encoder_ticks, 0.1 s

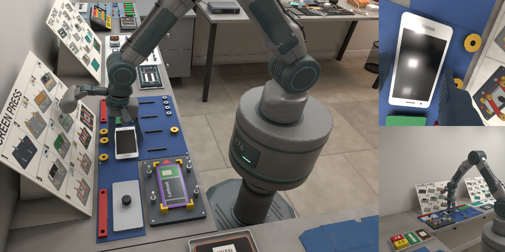R joints 14 36 104 -1 30 94, 600 -143 30, 17 -5 -98, 94 -28 18, 73. Torso joints 106. Base. Camera 754 540 657, -41 -65 -64, -87 49 6
2205,2453,3233,2032,2390,3117,73,106,0,0,2048

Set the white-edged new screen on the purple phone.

2205,2463,3235,2031,2378,3122,73,106,0,0,2048
